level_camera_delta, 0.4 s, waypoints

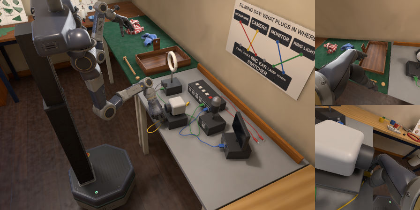R 21 968 959, 31 95 3, 18 -3 -98, 14, tips 11 32 123, 23 60 125, 5 62 124, -10 43 56, -22 42 51. L -212 650 1487, 36 91 -21, -51 0 -86, 96, tips 15 12 123, 21 -106 124, 4 -106 125, -13 -107 122, -28 -104 102. Base. Camera 1011, -1 67 75, 100 1 0

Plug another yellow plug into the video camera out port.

R501499500500500499486t505512497i499495498m500494498r500500500l501499501 L501500500 B500500500
